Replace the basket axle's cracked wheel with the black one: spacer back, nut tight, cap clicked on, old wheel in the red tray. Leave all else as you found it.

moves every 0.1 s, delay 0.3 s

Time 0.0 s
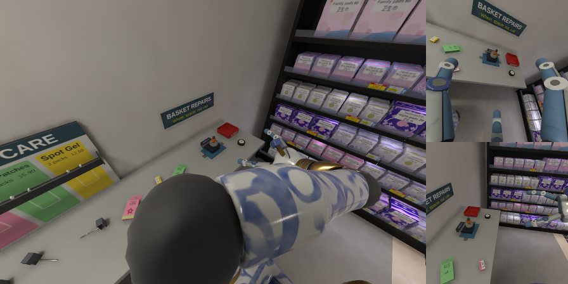C542 R541593337460546579590502544142t500418647i571541647m429541647e493537260

hold
B499498500
B496493500
B493485500
B490478500
B487472500
B484467500
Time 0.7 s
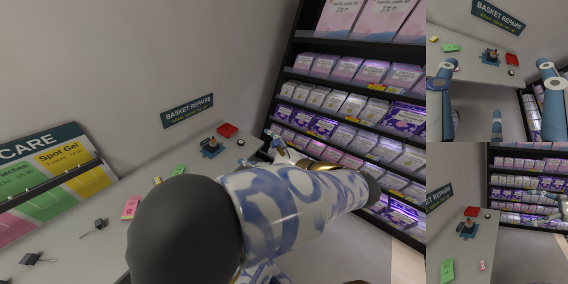C542 R541593337460546579590502544142t500418647i571541647m429541647e493537261

B482462500
B480460500
B480459501
B480459501
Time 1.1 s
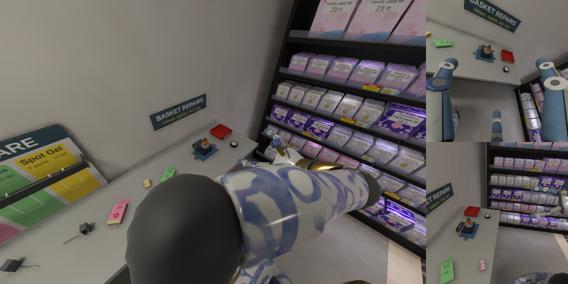C542 R541593337460546579590502544142t500418647i571541647m429541647e493537261

B481460500
B483464500
B485468500
B488474500
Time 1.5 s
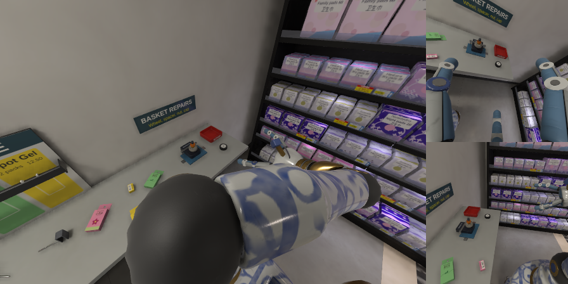C542 R541593336460546579590502544142t500418647i571541647m429541647e493537260

B490480500
B494488500
hold
hold
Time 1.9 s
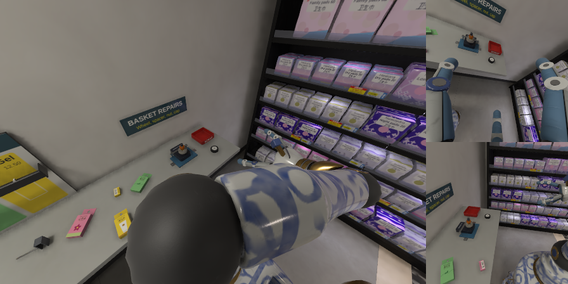C542 R541593336460546579590502544142t500418647i571541647m429541647e493537260

hold
hold
hold
hold
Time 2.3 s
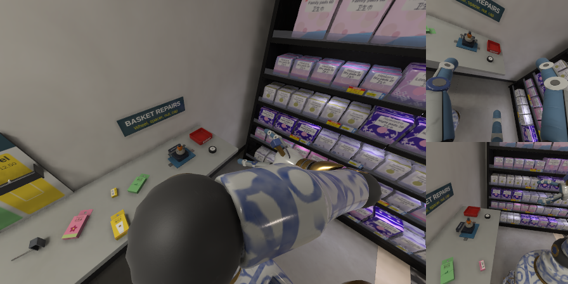C542 R541593337460546579590502544142t500418647i571541647m429541647e493537261

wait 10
R499501501499500501500
R497503504496500502500
R493506507492500504500
R489509511488500505500
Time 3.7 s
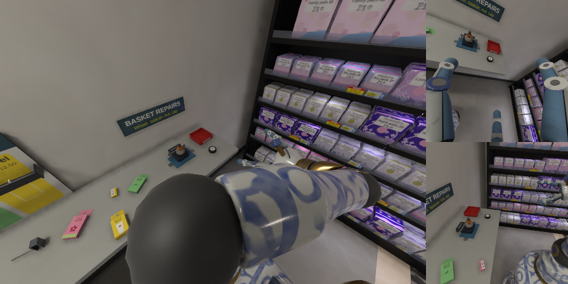C542 R541593337460546579590503544142t500418647i571541647m429541647e493537261

R486512514484501506500e504500499
R483514517481502507500e506500498
R480514518479504506500e506499499
R477515520477506505500e505499501
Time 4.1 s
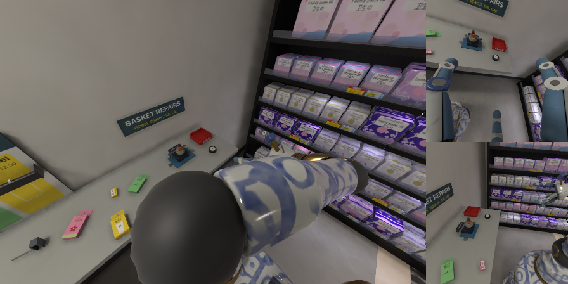C542 R536597341456556570589516542142t500418647i571541647m429541647e494537261

R474515522477507503500e505499502
R471514524478509500500e506500502
R469511525480511498500e505499501
R465507526483513497500e505499501
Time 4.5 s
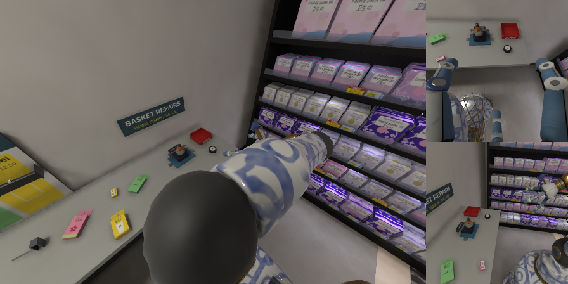C542 R526604349456573552590535527142t500418647i571541647m429541647e497536262

R461504527487515496500e504500501
R458501526492515495500e503500500
R454498525496514496500e503500500
R450494523500513498500e503500500
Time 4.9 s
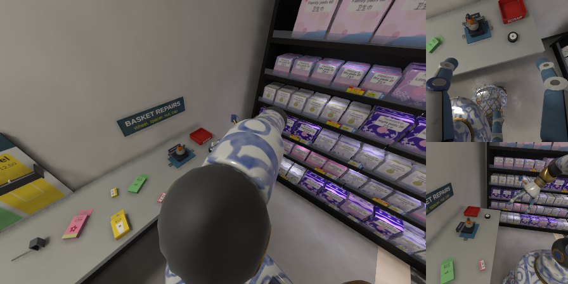C542 R512608360468587538594534501142t500418647i571541647m429541647e499536263

R447492520503512500500e503500499
R446490515505511502500e502500499
R448489511505509504500e502500499
R451489507505507505500e502500500
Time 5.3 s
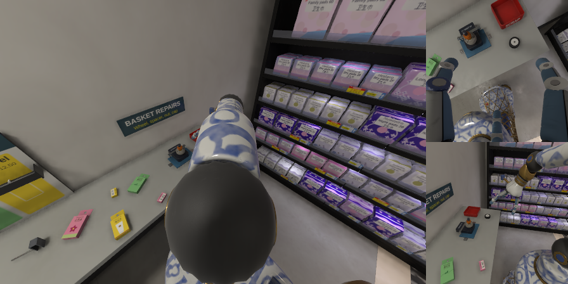C542 R491606370479589541594530482142t500418647i571541647m429541647e501536263

R456490504505506505500e502500499
R464491501505504505500e502500499
R472493500504502505500
R483495499502501503500
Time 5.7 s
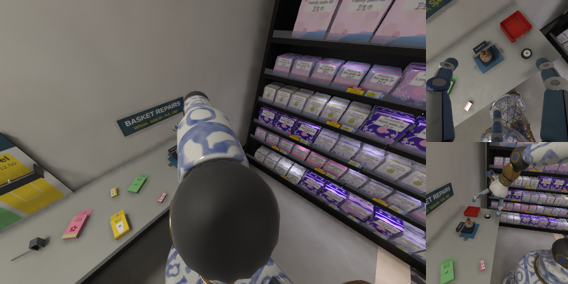C542 R470602373480585549589536474142t500418647i571541647m429541647e501536264

R492498499
R498499500500500501500
hold
hold
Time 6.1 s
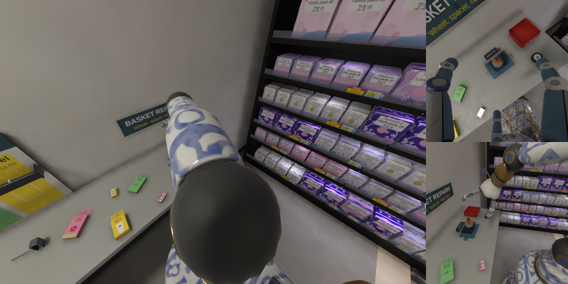C542 R462600373478582552587541473142t500418647i571541647m429541647e501536263

R500501501
R498503506497500498500t500506500i495497500m505497500
R495506512493500497500t500512500i490494500m510494500
R492510518489500495500t500511500i490494500m510494500
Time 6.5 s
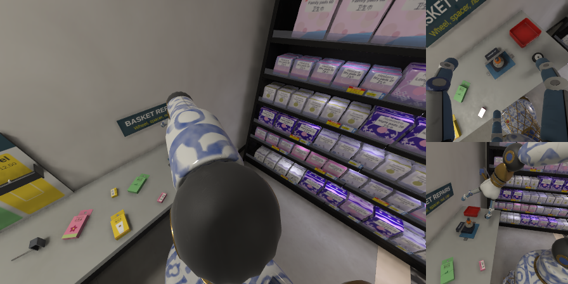C542 R461600374477582552587542473142t500418647i571541647m429541647e501536264

R490513522487499494500t500509499i491495499m509495499
R490515526485499493500t500506500i491495500m509495500
R489516528484499493500t500505500i490495500m510495500
R488516529484499493500t500506500i490494500m510494500
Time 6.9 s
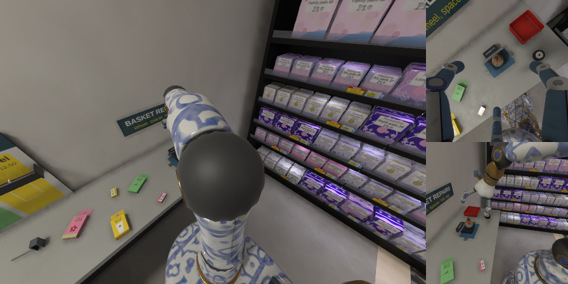C542 R459604380483590540590531469121t500431647i559534647m441534647e500535280

R489516528485499493500t500507500i490494500m510494500
R491518523486499493500t500508500i490494500m510494500
R492519518487500494500t500508500i490494498m510494498
R495519512491500496500t500508500i490494494m510494494
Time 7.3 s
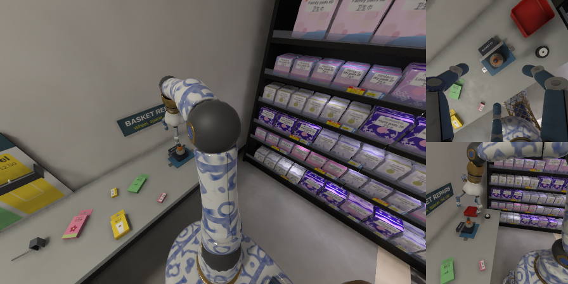C542 R454611391493598517593513465097t500439647i547527647m453527647e498542309

R497519507495499498500t500508500i490494490m510494490
R499514502497499499500t500508500i490494488m510494488
R499509501498500499500t500511495i496498494m504498494
R500504500t500512491i496498496m504498496
